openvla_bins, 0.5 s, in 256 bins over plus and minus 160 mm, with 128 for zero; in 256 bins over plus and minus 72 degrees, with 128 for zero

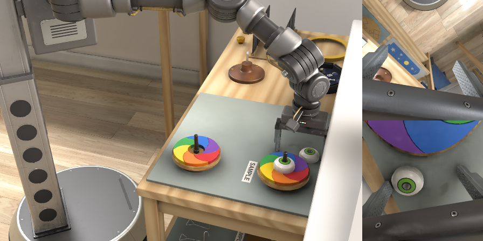R 316 79 1355, 3 82 58, -94 -17 30, 110. L -136 -414 1627, 3 82 57, -33 -54 78, 110. Base. Camera 879, -3 -82 -57

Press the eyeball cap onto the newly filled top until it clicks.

128 129 128 128 128 128 162 128 128 128 128 128 128 255 128 128 128
